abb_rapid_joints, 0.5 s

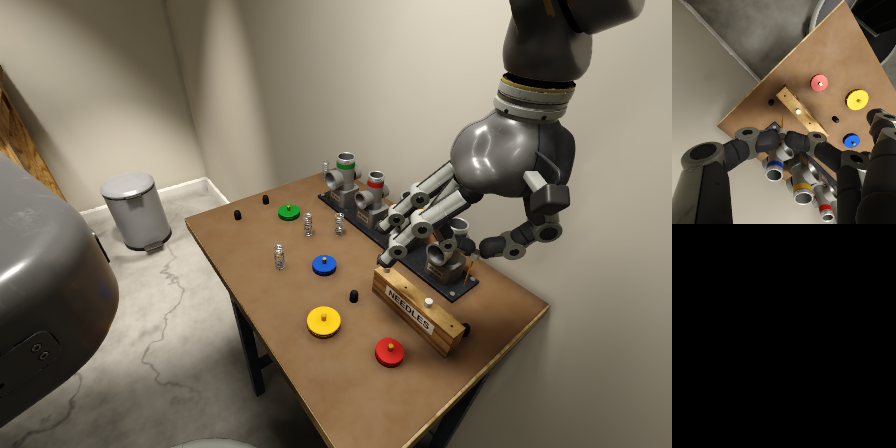R joints 64 37 40 116 -50 46 -129, 475 -246 181, 1 0 -100, -47 88 -1, 4, tips 0 -17 158, 30 108 169, 0 11 160, -30 113 167. Torso joints 885. Camera 118 -279 458, 65 45 -61, 58 -81 3
MoveAbsJ [64.3,37.4,40.4,116.1,-50.1,46.1,-129.3], vmax, fine, tool0;
g_MoveTo 4.2;
Set_thumb [0.0,-16.7,158.0];
Set_index [30.3,108.1,169.0];
Set_middle [0.0,10.8,160.1];
Set_ring [-30.3,112.9,166.7];
Set_torso [885.5];

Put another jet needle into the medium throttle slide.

MoveAbsJ [51.9,42.1,41.4,101.0,-51.8,58.7,-127.7], vmax, fine, tool0;
g_MoveTo 0.0;
Set_thumb [0.0,-14.4,156.9];
Set_index [30.3,105.0,170.8];
Set_middle [0.0,6.9,158.0];
Set_ring [-30.3,110.2,168.7];
